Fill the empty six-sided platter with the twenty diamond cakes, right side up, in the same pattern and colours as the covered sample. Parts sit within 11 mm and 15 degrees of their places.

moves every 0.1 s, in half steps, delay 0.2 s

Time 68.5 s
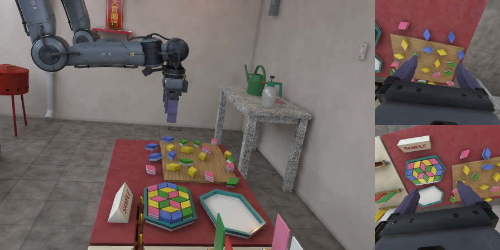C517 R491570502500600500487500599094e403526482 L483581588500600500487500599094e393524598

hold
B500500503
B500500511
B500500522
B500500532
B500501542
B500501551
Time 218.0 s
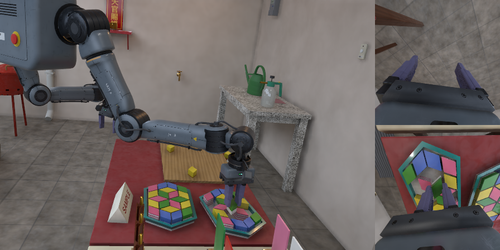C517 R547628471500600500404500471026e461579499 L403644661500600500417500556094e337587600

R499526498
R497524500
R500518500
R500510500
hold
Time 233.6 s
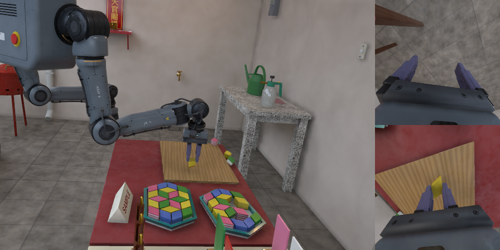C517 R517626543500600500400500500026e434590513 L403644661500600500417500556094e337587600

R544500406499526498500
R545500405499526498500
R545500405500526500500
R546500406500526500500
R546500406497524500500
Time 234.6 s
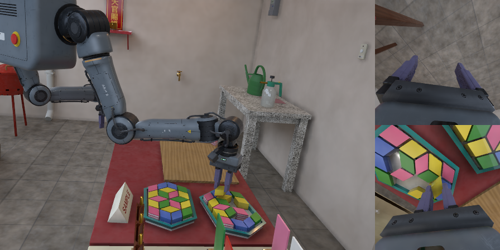C517 R542626490500600501413499549026e452584505 L403644661500600500417500556094e337587600

R538500421499522498500
R531500435499518498500
R523502452497512500500
R514504470498508501500
R509504482500506500500
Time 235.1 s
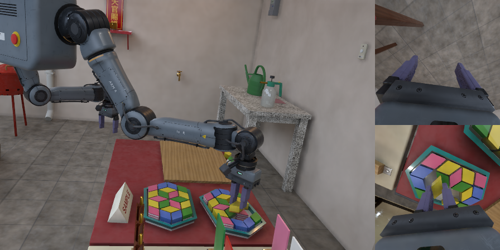C517 R552627468500600501424499565026e466576498 L404644661500600500417500556094e337587600

hold
hold
hold
R499502498499500498500
R499506498
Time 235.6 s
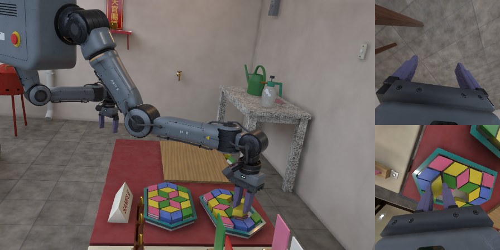C517 R553627465500600501427499568026e469573496 L403644661500600500417500556094e337587600

R499516498497500500500
R500526500
R498524501
R500518500
R500510500
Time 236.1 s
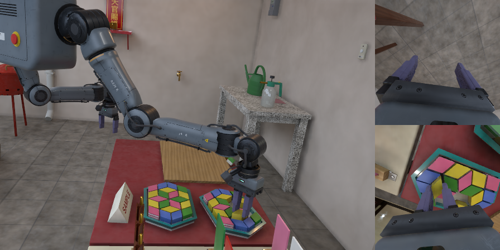C517 R553632465500600499427501568025e468574496 L404644661500600500417500556094e337587600

hold
hold
R500500500500500500514
hold
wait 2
R500498500500498500500
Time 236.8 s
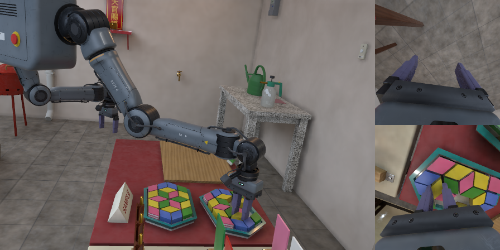C517 R553633465500600499427501568026e469574497 L403644661500600500417500556094e337587600

R501490502501496502500
R502482506503494503500
R507476515502484506500
R511474522502474509500
R512472527503470510500
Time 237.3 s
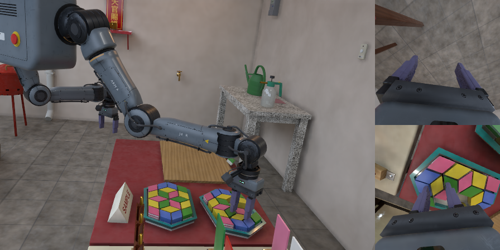C517 R553631466499600500425499566040e469573496 L403644661500600500417500556094e337587600

R510472528505468512500
R512472527503466513500
R512472527500466513500
R513472528500466513500
R510474528500466513500
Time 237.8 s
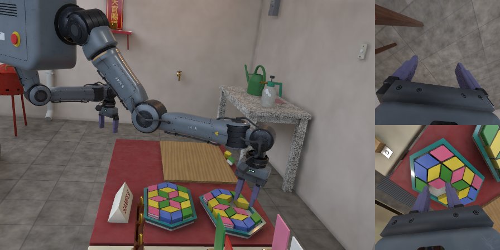C517 R556624473489599501410489541040e475568496 L403644661500600500417500556094e337587600

R512474527500466513500
R513472525499466511500
R513472525497468513500
R512474527497468513500
R513472525496466511500
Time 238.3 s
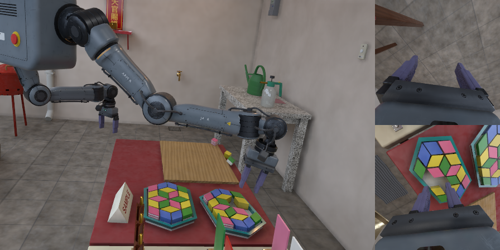C517 R560616480477597494403478510040e483561497 L404644661500600500417500556094e337587600

R513474525493466511500
R514474522493468511500
R512476521495470509500
R510478518496474508500
R507484515497480505500
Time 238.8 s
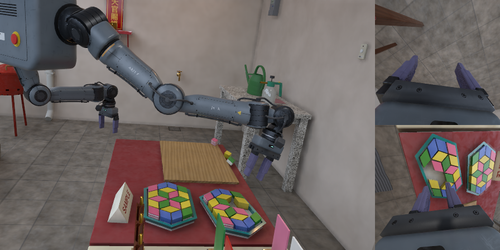C517 R563609487470594481408467481040e489553501 L404644661500600500417500556094e337587600

R506490510495486504500
R505492506497492503500
hold
hold
hold
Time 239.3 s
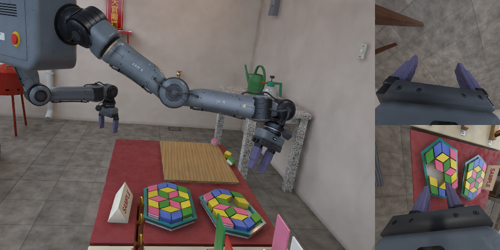C517 R566604490469591472414461466040e492549503 L403644661500600500417500556094e337587600

hold
B501500501
B506504510
B515511526
B524518542
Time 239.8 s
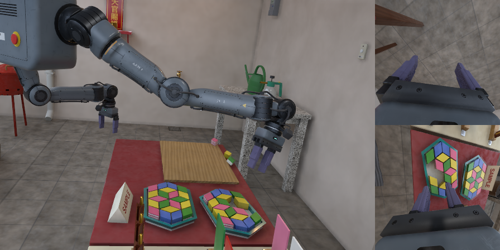C517 R566604491469591472414461466040e493549503 L403644661500600500417500556094e337587600

B531523554
B535525560
B534525560
B530522552
B522516539
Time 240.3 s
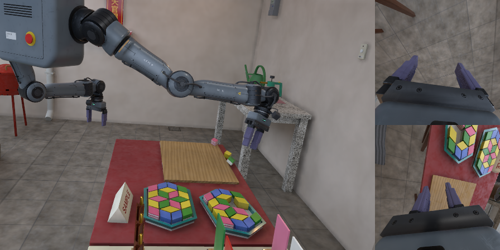C517 R570604549475591467422461451040e495549542 L378644687500600500408500539094e326587611

R500500494 B513509523
hold
hold
hold
hold
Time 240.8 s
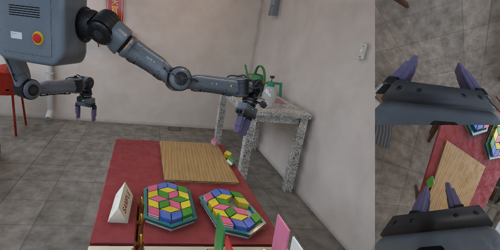C517 R567604581479591464428461443040e493549572 L362644698500600500404500529094e317587619

hold
hold
hold
hold
R500508500e500508500 L500508500e500508500
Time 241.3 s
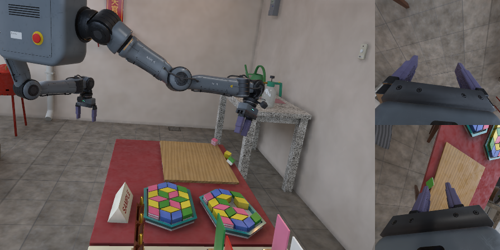C517 R567604580479591465428461443040e493549571 L362644697500600500404500529094e317587619

R500524500e500524500 L500522500e500524500
R500538500e500538500 L500538500e500538500
R500548500e500542500 L500548500e500542500
R500552500e501540502 L500552500e500542500
R500546500e500540500 L500546500e500540500
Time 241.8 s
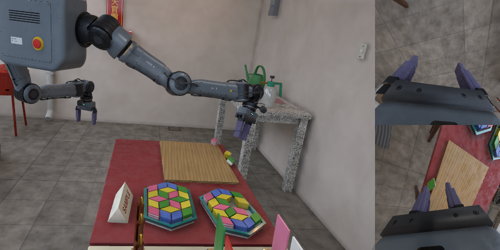C517 R567611580479591465428461443040e493554571 L362651697500600500404500529094e317592619

R500538500e500540500 L500540500e502540499
R500538500e500540500 L500538500e502540499
R500532500e500542500 L500530500e500540500
R500516500e499530498 L500516500e497530500
R500504500
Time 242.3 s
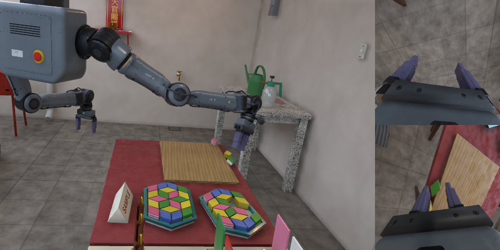C517 R567623580479591465428461443040e493565571 L362663697500600500404500529094e317603619

hold
hold
hold
R496518501
R493536501
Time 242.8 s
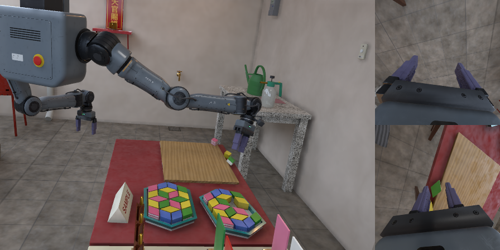C517 R567624580479591465428461443040e493569571 L363664697500600500404500529094e317607619

R491542502
R491538502
R490532501
R490524498
R493514498
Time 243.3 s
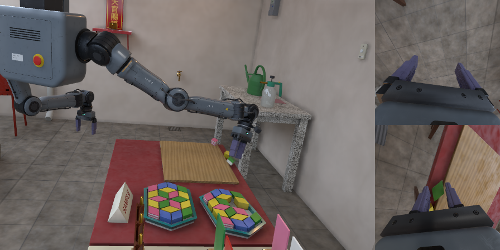C517 R565633581479591465428461443040e492571571 L362664697500600500404500529094e317607619

hold
hold
R501500502500500500497
R500500500
hold
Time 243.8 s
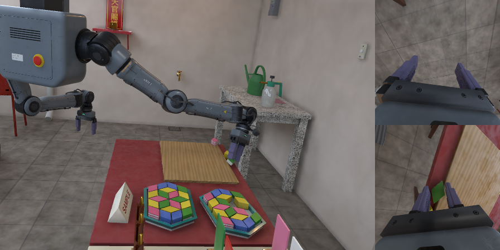C517 R564636580479591465428461443040e491573571 L363664697500600500404500529094e317607619

hold
R500500500500500500497
hold
R500500500500500500497
hold
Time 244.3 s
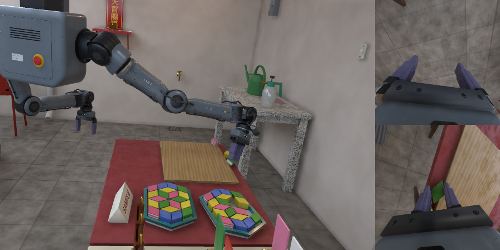C517 R564635580479591465428461443033e491573571 L363664697500600500404500529094e317607619

R500500500500500500497
hold
R500498500
R500486500
R500470497499500498497
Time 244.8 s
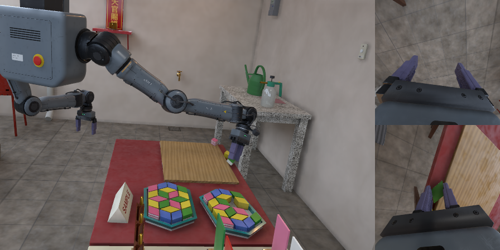C517 R564635580479591465428461443029e491573571 L362664697500600500404500529094e317607619

R501458486501506492500
R501454467503512485500
R499468449502514477500
R499486440501518470497
R501496436500520469500
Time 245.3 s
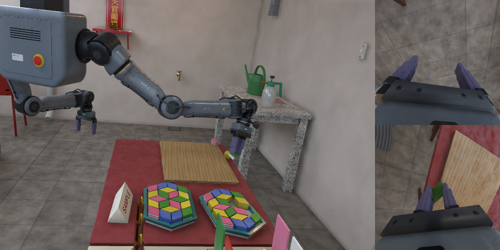C517 R564626576485593467421469447027e488578567 L363664697500600500404500529094e317607619

R501498436498520470500
R501500436497520471500
R501500433495520473500
R498500426496526480500
R494500419497532490500
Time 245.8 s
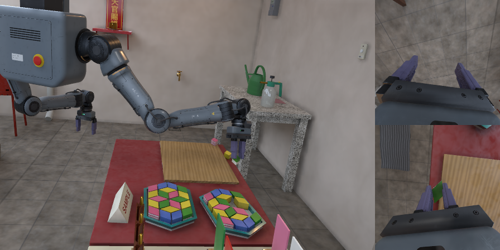C517 R564625558506594466407493464026e477590552 L363664697500600500404500529094e317607619

R493500414499534496497
R492500413499536498500
R490502414498536501500
R490500414500536500500
R490498414500536500500
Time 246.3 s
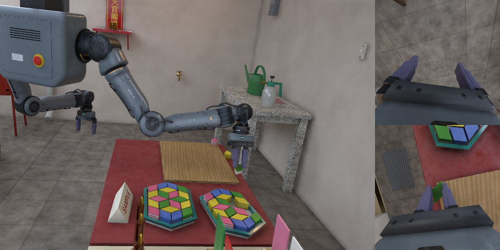C517 R562625534502593463400500495026e473590540 L363664697500600500404500529094e317607619

R489500412498536501500
R490500414497536500500
R490500414499536498500
R490500414500536500500
R492500416500536500500
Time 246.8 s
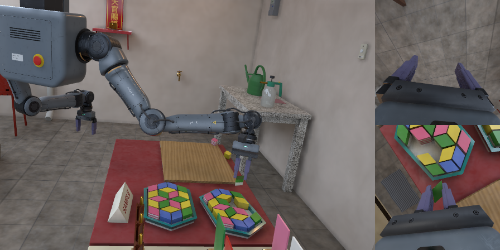C517 R559625510489593464404500530025e475586533 L362664697500600500404500529094e317607619

R491498418499536498500
R492498423499534498500
R494500434500528500500
R496502449498522501500
R497504466497514500500
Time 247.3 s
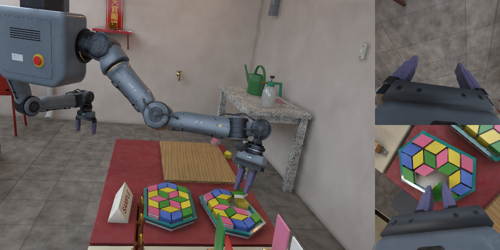C517 R556625488478593470420500560025e480577526 L362664697500600500404500529094e317607619

R498504479499508498500
R497502490500504500500
hold
hold
R502508499
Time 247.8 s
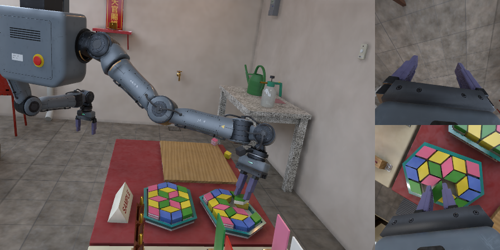C517 R555626481474593473427500568025e483571524 L362664697500600500404500529094e317607619

R500516497
R499520498
R500522500
R501520502
R501514502
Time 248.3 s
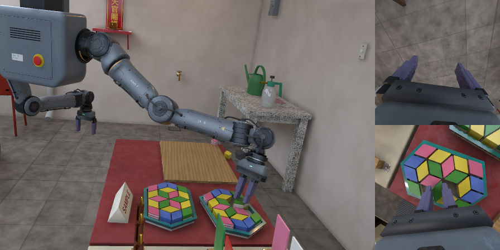C517 R555630480474593472427500568025e484571524 L362664697500600500404500529094e317607619

R500508500
hold
hold
hold
R502500499500500500515
hold
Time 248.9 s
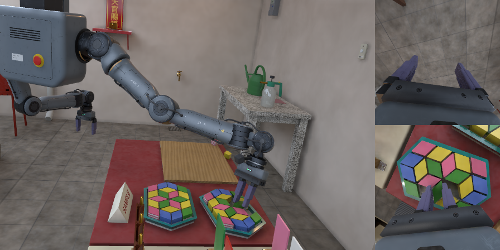C517 R555632480474593472426500568025e484571525 L362664697500600500404500529094e317607619

hold
hold
hold
hold
hold
